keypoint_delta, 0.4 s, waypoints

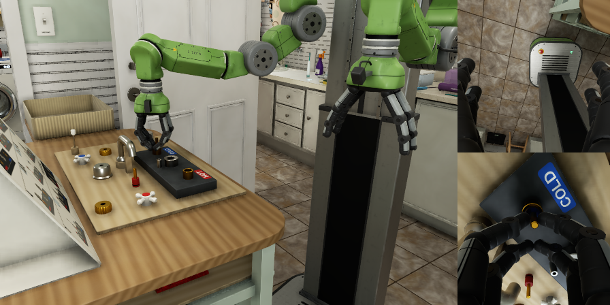R -206 334 997, 0 100 0, 100 0 -6, 7, tips 18 -10 147, 18 12 146, -18 7 146, -18 -8 146. L 264 207 671, 0 100 0, -73 0 68, 126, tips 18 74 147, 18 -74 147, -18 -74 147, -18 74 147. Base. Camera 406, 0 34 94, 100 -1 0

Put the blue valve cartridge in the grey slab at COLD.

R501471496487500500513500499t500492499i500505500m500509500r500491500 L500500500500500500500500500 B500500500
